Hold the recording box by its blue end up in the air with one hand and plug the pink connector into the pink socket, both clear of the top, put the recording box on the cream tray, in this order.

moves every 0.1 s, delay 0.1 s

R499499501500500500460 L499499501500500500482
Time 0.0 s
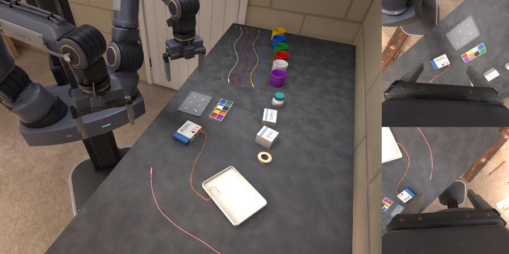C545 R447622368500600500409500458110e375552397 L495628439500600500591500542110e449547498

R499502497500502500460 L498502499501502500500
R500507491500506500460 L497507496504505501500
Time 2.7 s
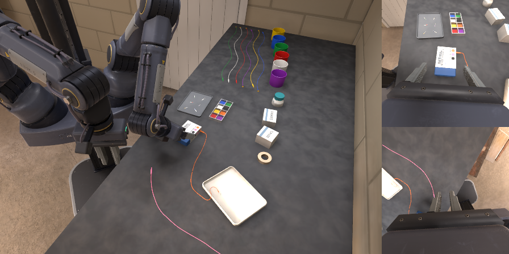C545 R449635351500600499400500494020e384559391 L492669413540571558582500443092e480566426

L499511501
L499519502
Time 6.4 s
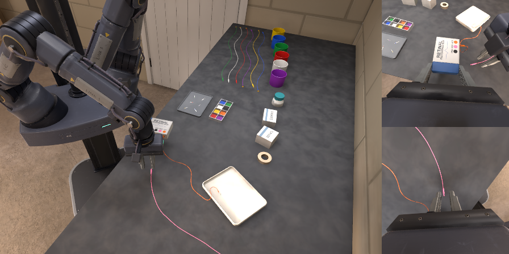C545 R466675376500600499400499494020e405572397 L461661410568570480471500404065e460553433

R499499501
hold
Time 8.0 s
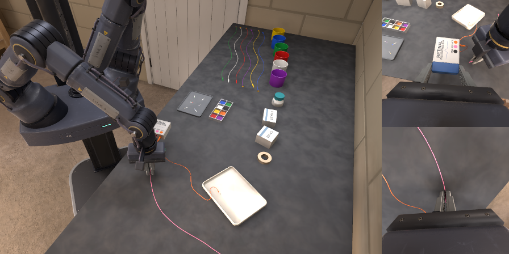C545 R467683376500600500400500494004e408576396 L460661410567571478469500405065e460553433

hold
L499499501500500500500
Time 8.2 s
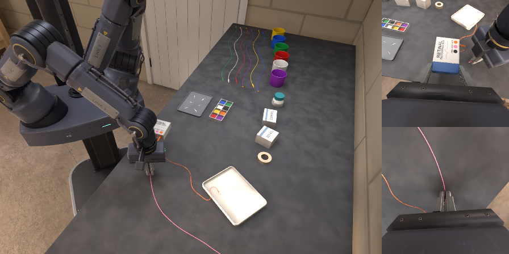C545 R467683376500600500400500494003e408576396 L460661410568570477468500405065e460553432

hold
hold
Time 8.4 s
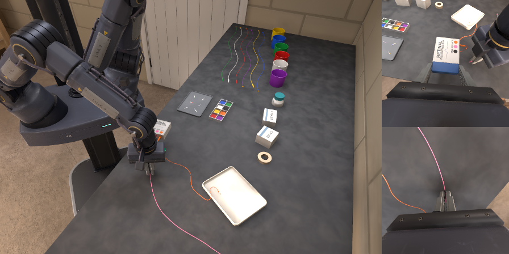C545 R467683376500600500400500494003e408576396 L460661410567570478469500405065e460553432

hold
R498493501500501500500
R498484502500503499500
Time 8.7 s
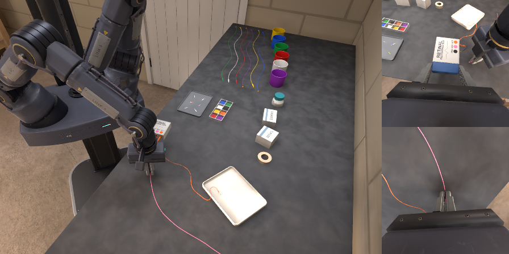C545 R467683376500600500400500494003e407576396 L460661410567570478469500405065e460553433

R499472507500509496500
R499463513499515494500
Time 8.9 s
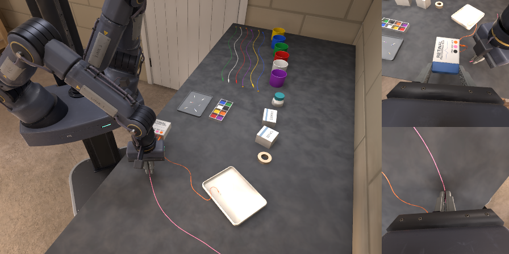C545 R466680376500600500400500496003e406574396 L460661410567570478469500405065e460553433

R499461518499520493500
R499466520499522493500
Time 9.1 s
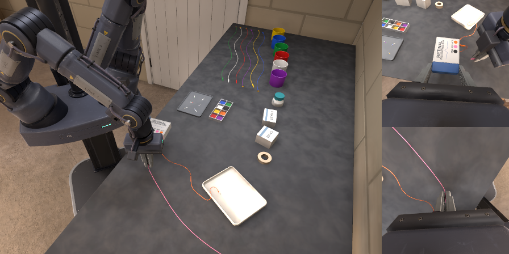C545 R466672379505600499400505508003e402568400 L460661410567570478469500405065e460553433

R501475521499517494500
R503485521499510497500
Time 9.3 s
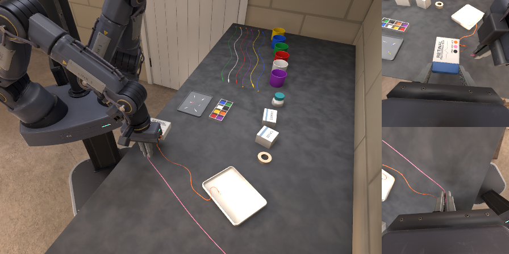C545 R466663384511599496404512527003e397561408 L460661410567570478469500405065e460553433

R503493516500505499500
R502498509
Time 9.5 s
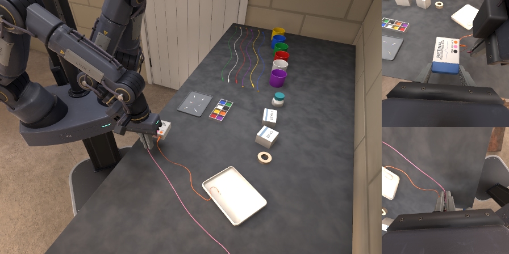C545 R467661388513599495406513532003e397560410 L460661410567570478469500405065e460553433

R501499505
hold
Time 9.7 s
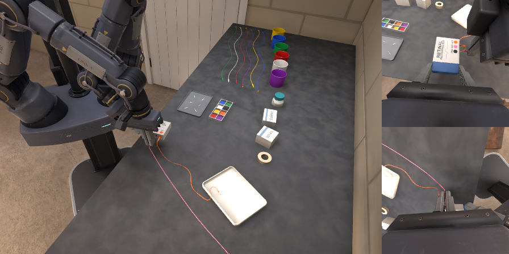C545 R468661390512599495407513533003e397560411 L460661410567570478469500405065e460553433

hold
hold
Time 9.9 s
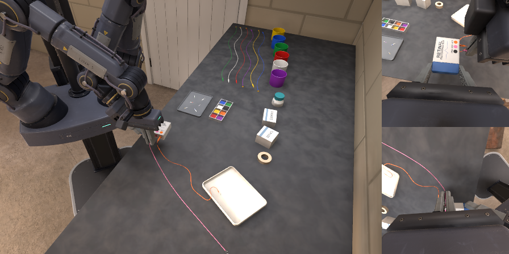C545 R468661390512599495407513533003e397560411 L460661410567570478469500405065e460553433

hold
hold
